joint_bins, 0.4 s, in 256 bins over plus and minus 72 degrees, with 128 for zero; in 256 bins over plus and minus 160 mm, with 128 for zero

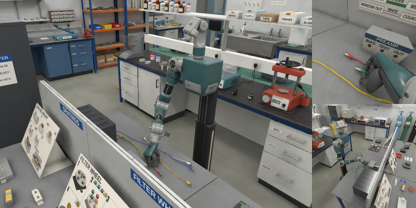R joints 10 15 -45 96 7 -50 52, 465 84 -4, -2 42 -91, 100 8 1, 0, tips 18 37 106, 19 57 108, 6 44 66, -10 40 59, -21 40 53. Torso joints 845. Base. Camera 1210 961 946, -59 -69 -42, -77 64 1

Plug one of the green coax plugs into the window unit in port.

128 128 128 130 128 126 128 0 128 128 128 128 128 128 128 129 126 128 129 127 128 129 127 128 128 128 128
